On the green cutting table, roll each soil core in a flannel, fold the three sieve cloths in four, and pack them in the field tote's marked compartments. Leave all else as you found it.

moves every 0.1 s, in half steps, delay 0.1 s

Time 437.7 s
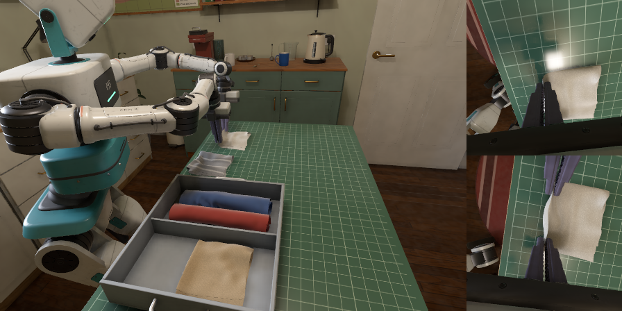C530 R479620492506598520598498479004e463557404 L485620517497598480597498477003e415544553

R519456493 L519456493
R523450492 L523450492
R526448492 L523448492
R523448492 L524448491
R523446492 L524446491
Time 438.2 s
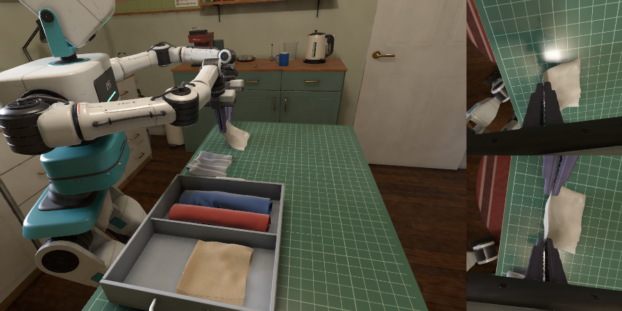C530 R484607490506598520598499478004e464550404 L490607516497598480597499478003e420540550

R523446489 L523448489e520472478
R523446484499500499500 L520446484499498499500
R522446477499498499500 L518444478500496497500
R518444469500496497500 L514444471500496497500
R517444462500494497500 L512444464500494497500
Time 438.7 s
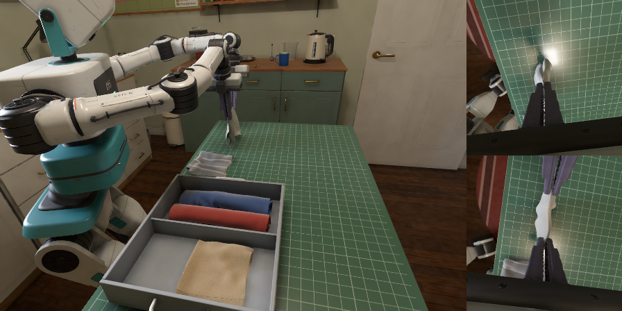C530 R491592487507598520598498479004e465541403 L496592512498598479598497479003e425533544

R518446458499492496500 L513448458500492497500
R521450453497492497500 L514450454499492496500
R529462443499488496500 L517460445499490496500e513476476
R536472436500484494500 L523472437499486493500e515476475
R542482431499484493500 L528482430499484493500
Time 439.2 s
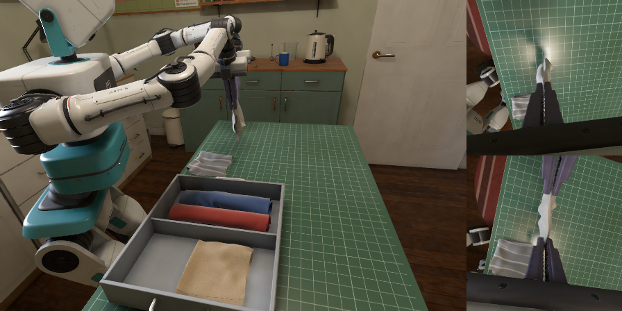C530 R497578474509598520599493487004e468535392 L500578500503598479599494487003e428527539

R545486431499484493500 L528486430499482493500
R545490431499482493500 L530490430499482490500
R543490429499482493500 L530490430499482490500
R542490428500484492500 L526490429500482492500e518484461
R542492428500482492500 L525490427500482492500e518482458
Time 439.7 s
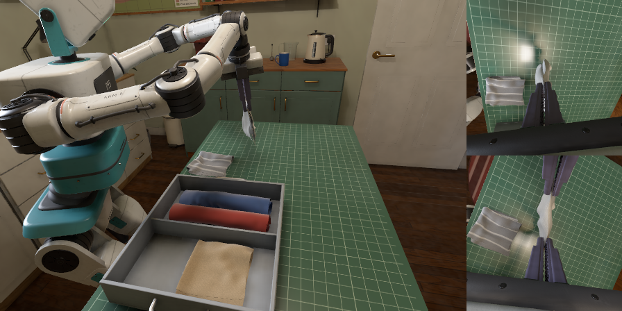C530 R509574455513597522599486503004e471535376 L508574480514597480599486503003e434523530

R542494428499480490500 L523494426500480489500e517482459
R539496428500478489500 L521498423502478487500
R538500426503478489500 L518500420502478487500
R536500425505478487500 L518498420502478487500
R535500426505478487500 L517498421503478486500
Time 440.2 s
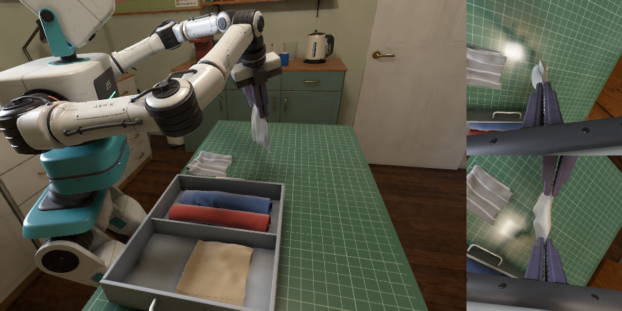C530 R519572436517595525595477520004e471537358 L514573461526595485595477520003e439519517

R533500427503478489500 L515500425505478487500e510482435
R529500440502482490500 L513500438502482490500e509484439
R521502458500488494500 L510500455502488493500
R510500482499494496500 L505500479500494497500
R503500494 L502500496499498499500
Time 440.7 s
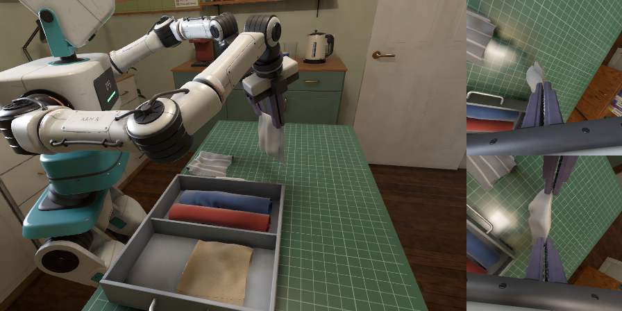C530 R528572417521592533586467538004e468540344 L518572441538592495586466538003e443515501

hold
R500500500
L500500500
hold
hold
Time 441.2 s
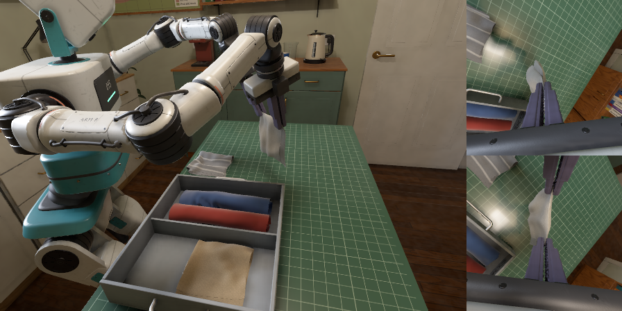C530 R529572416522592532586466538004e468541344 L518572440539592494586466539003e443515500

hold
hold
hold
hold
B500500499
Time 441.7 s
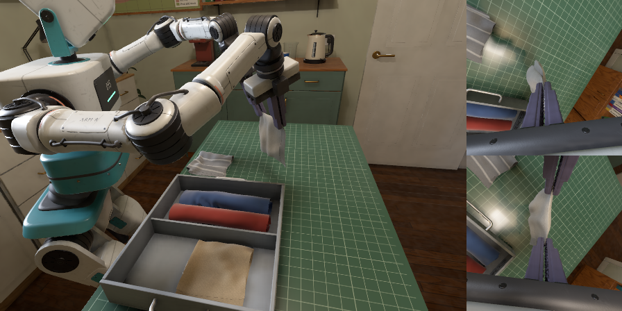C530 R529572416522592532586466538004e468541344 L518572440539592494586466538003e443515500

B500500492
B500500480
R500500497 L500500497 B500500467
L499500496 B500500456
R500500497 B500500446
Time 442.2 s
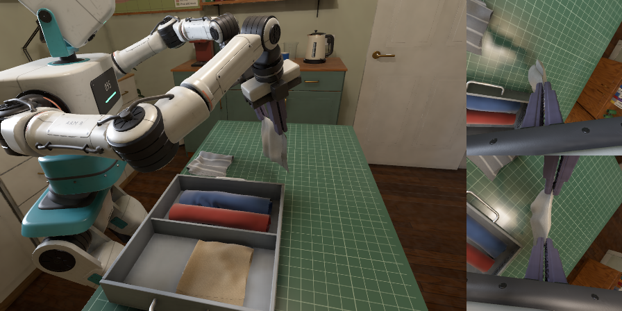C530 R528572404525592530588466532004e463540338 L519572429538592491588466532003e447515496

B500500438
R500500497 B500500432
L500500497 B500500428
R499500499 B500500426
B500500427
